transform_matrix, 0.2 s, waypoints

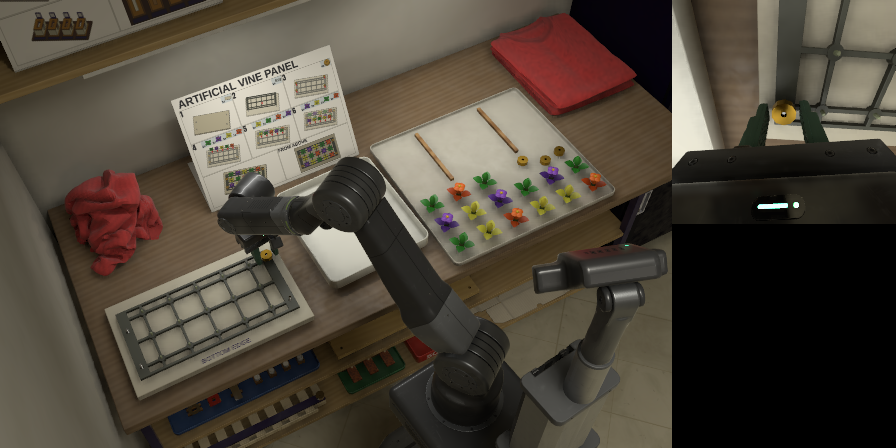R 580 185 46, 0 -1 -100, -5 100 -1, 35. Base. Camera -438 561 1520, 53 -30 -79, -55 -84 -5
matrix: -0.999 -0.052 0.002 0.580 -0.052 0.999 -0.007 0.185 -0.001 -0.007 -1.000 0.046; gripper: 0.035
base: 0.000 0.000 0.000

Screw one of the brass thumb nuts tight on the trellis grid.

matrix: -0.999 -0.048 0.002 0.579 -0.048 0.999 -0.007 0.185 -0.001 -0.007 -1.000 0.046; gripper: 0.019
base: 0.000 0.000 -0.001
